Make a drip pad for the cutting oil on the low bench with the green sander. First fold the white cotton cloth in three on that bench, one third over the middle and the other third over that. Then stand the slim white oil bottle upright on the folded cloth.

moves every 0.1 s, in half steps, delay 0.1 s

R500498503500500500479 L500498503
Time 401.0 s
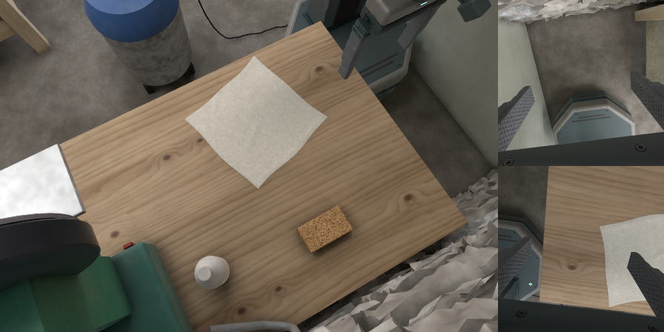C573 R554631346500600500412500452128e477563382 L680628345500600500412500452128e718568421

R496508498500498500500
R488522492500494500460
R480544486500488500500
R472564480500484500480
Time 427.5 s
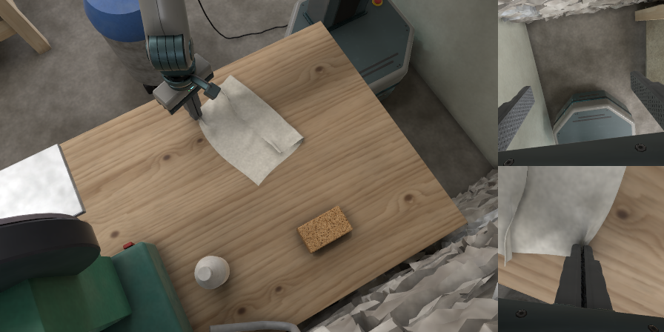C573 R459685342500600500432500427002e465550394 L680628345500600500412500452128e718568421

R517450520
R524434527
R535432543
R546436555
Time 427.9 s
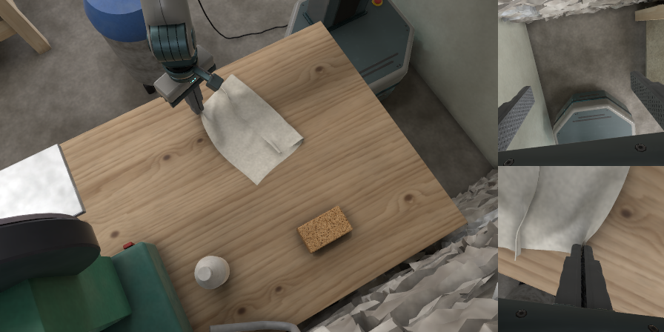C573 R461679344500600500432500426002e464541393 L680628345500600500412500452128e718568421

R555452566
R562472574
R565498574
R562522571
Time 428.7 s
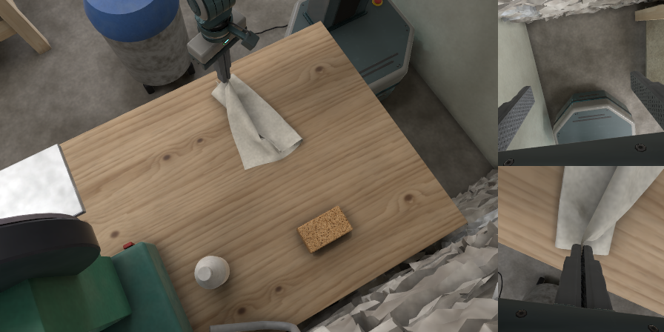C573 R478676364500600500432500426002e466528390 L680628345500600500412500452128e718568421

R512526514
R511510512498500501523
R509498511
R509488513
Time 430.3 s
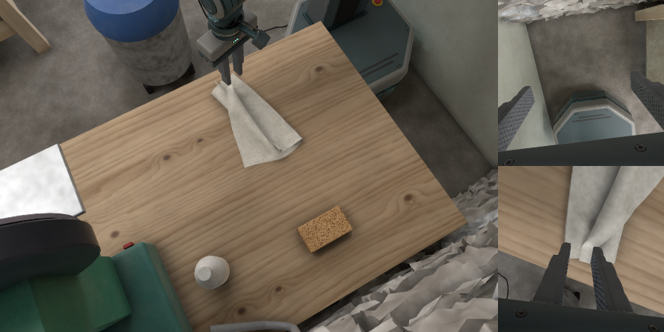C573 R483673361499600500428500431028e467527390 L680628345500600500412500452128e718568421

R533490370499534498500
R533494368499534498500
R532496366499534498500
R529496366498534501500
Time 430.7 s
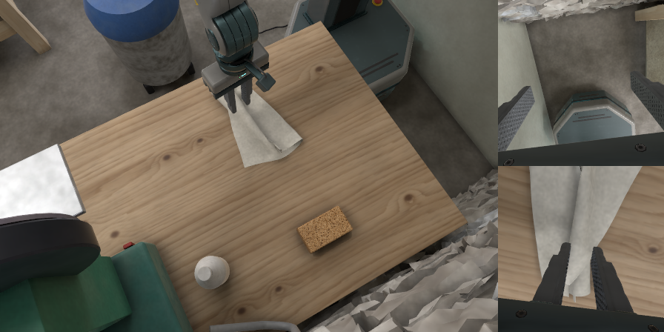C573 R488671339500600500416500445028e465540392 L680628345500600500412500452128e718568421

R530498367498536501500
R528498377498536501500
R527498391498534501500
R523498414497530503500
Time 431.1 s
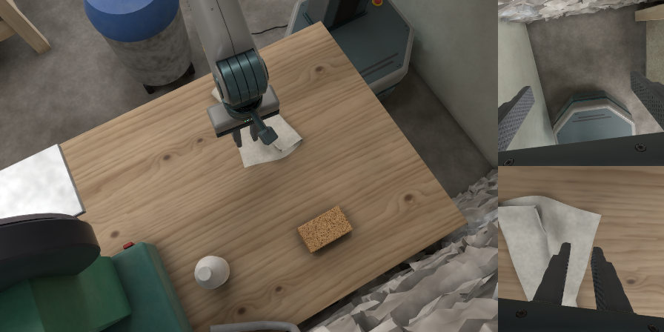C573 R492671317501600501407501463028e471565390 L680628345500600500412500452128e718568421

R518498436497524503500
R511496461
hold
R500496494498502501500
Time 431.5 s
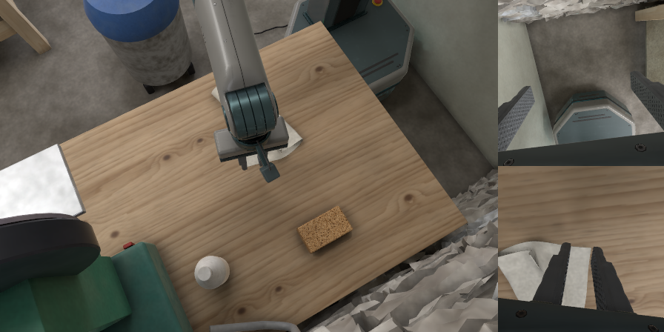C573 R495671305501600500403501477028e480576384 L681628345500600500412500452128e718568421

hold
hold
hold
R498510515
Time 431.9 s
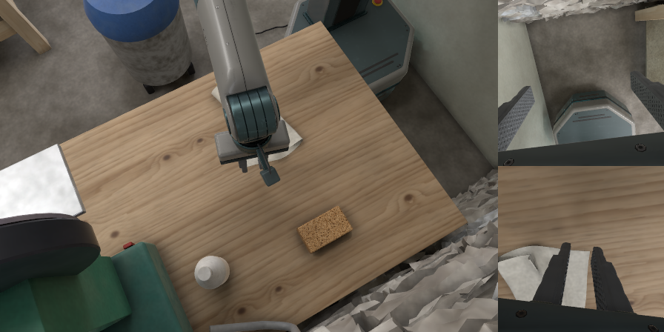C573 R495671304500600500402500478028e481576384 L680628345500600500412500452128e718568421

R495524528500498500500
R493540541500496500500
R493550543
R495554537500494500500
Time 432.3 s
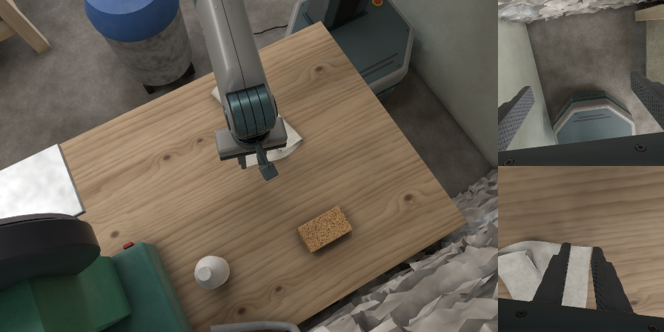C573 R495676308500600500403500477028e479576385 L680628345500600500412500452128e718568421

R497552527500494500500
R498540515498494501500
R498528510498496501500
R500514506
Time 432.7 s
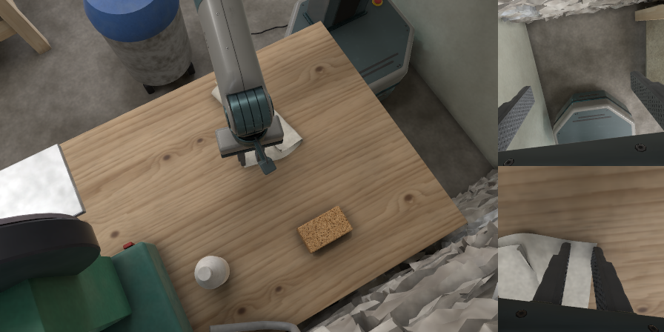C573 R494684312500600500403500474028e479580388 L680628345500600500412500452128e718568421

hold
hold
R501504504500500500496
hold
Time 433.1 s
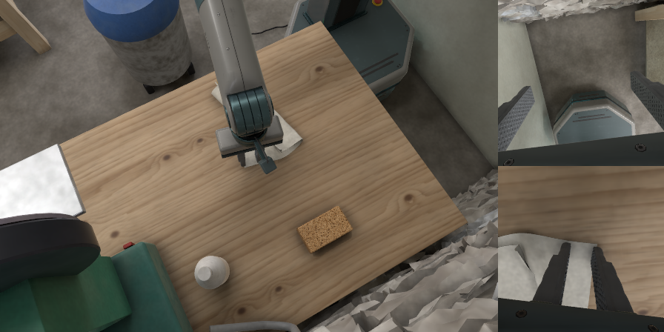C573 R494685312500600499404500473028e480581388 L680628345500600500412500452128e718568421

R502504506
hold
R504504505501500502492
R505504506
R508504506503500500493
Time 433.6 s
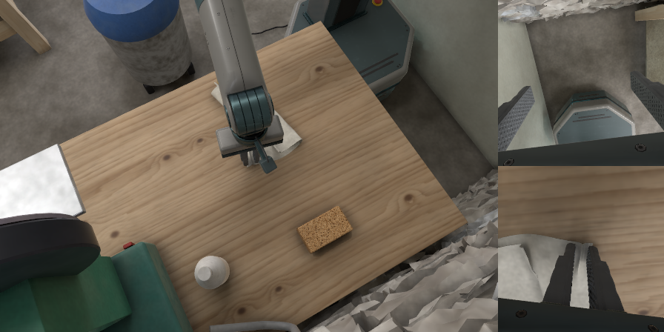C573 R494685312500600499404500473016e479581388 L680628345500600500412500452128e718568421

R511504506
R511504506500500500497
R512504508
R512504508
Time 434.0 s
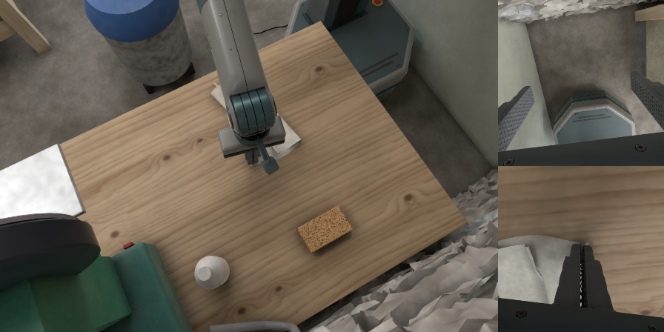C573 R495685312500600500404500473003e480581388 L680628345500600500412500452128e718568421

hold
hold
hold
hold
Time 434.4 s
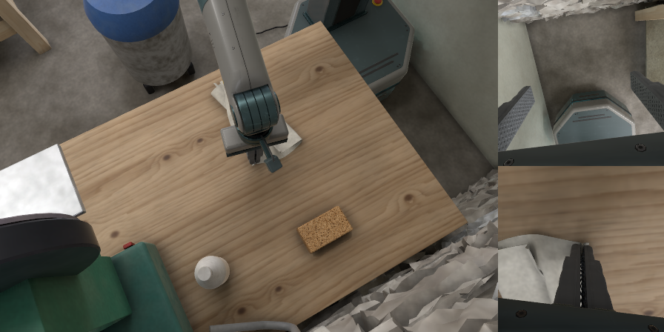C573 R496685312499600499404499473003e479581388 L680628345500600500412500452128e718568421

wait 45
R504500505
R507488505502494499500
R514470507502488499500
R522450510500480500500
R533434514500474500500
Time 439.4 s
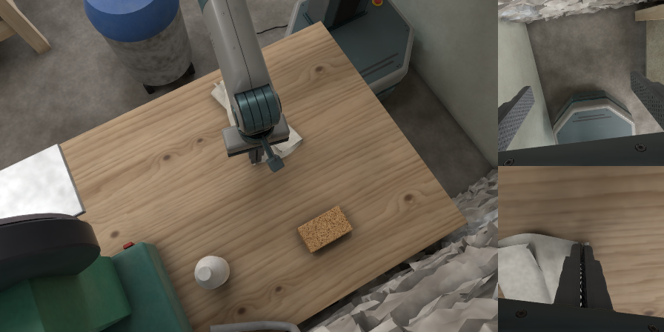C573 R497684313500600500404500471003e479580388 L680628345500600500412500452128e718568421

R549432523500470500500
R563438533500470500500
R575454540500468500500
R582472545502468499500
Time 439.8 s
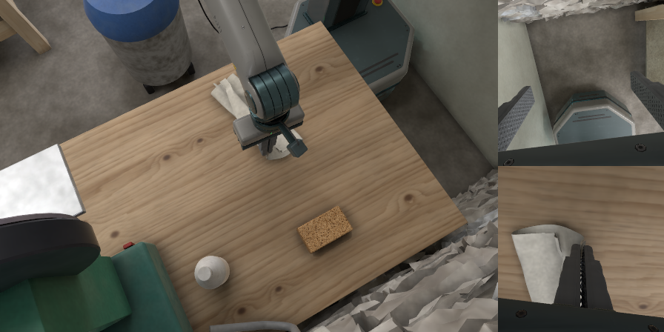C573 R504674315499600500410499456003e475573389 L680628345500600500412500452128e718568421

R583498549502468499500
R579520548502470499500
R565538541502470499500
R550548533502470499500
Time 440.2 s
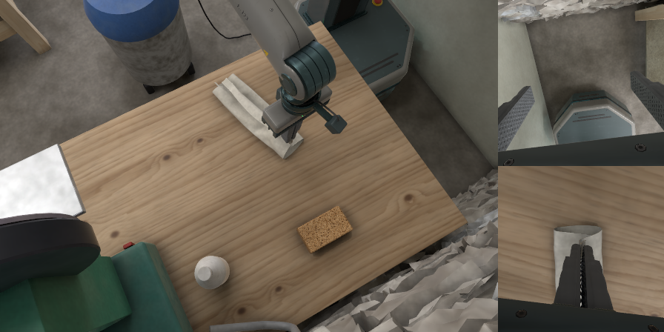C573 R518672322499600500420499440003e474572389 L680628345500600500412500452128e718568421

R531546520500474500500
R519540515500478500511
R512524511
R511510512500492500514
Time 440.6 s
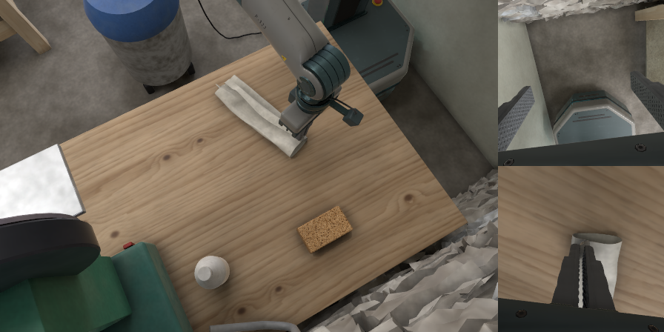C573 R524680326500600500430500429014e477578389 L680628345500600500412500452128e718568421

R511498512
R508488512
R506470510
R505456509
